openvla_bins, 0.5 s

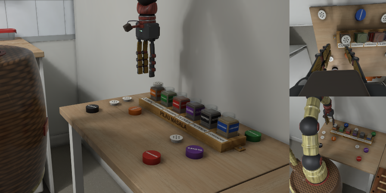R 9 -101 1217, 0 95 31, 51 27 -82, 53. Base. Camera 416, 1 -95 -31

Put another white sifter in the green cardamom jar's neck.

72 167 167 128 128 129 103 128 128 128
